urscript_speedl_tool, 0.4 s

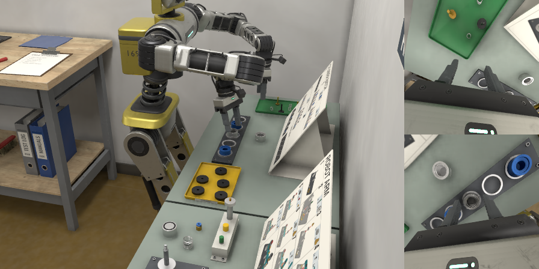R 106 765 1448, 19 97 -16, -65 0 -76, 52. L 233 729 1661, 0 100 0, 8 0 -100, 60. Base. Camera 821, -1 48 87, 100 1 0

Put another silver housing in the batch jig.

speedl(in_tool([0.131, 0.141, -0.017, 0.02, -0.13, -0.14]), a=5) # right
rq_move(135) # right
speedl(in_tool([-0.046, 0.224, 0.019, -0.01, 0.01, -0.18]), a=5) # left
rq_move(115) # left
set_base([0.000, 0.000, 0.000])
